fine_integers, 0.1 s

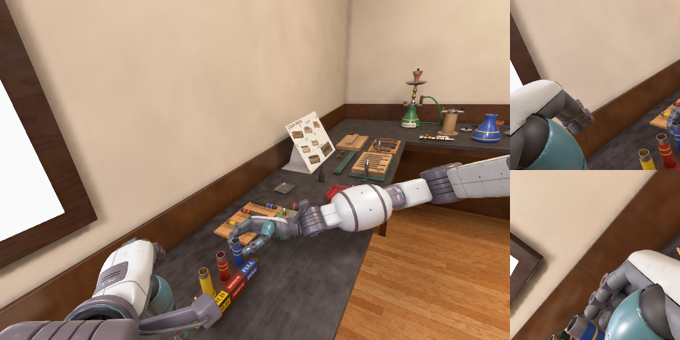R 747 -49 105, 6 99 -9, 100 -6 1, 34, tips 21 30 153, 34 85 155, 9 84 154. L 647 228 265, 27 -37 -89, -86 32 -40, 119, tips 22 14 152, 30 -130 154, 6 -130 154. Base. Camera 327 346 592, 59 -70 -40, -79 -61 -10
74745,-4911,10470,-13109,-12555,-12171,3410,2148,3034,15316,3353,8521,15478,883,8446,15413,64659,22842,26464,-16525,25353,-7421,11900,2155,1357,15193,2991,-12962,15359,582,-13016,15447,0,0,0

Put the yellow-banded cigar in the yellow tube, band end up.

74749,-4915,10477,-13109,-12554,-12171,3627,2165,2897,15312,3352,8638,15479,881,8561,15414,64668,22848,26437,-16525,25353,-7421,11900,2155,1356,15194,2991,-12962,15359,582,-13015,15447,2,-3,2
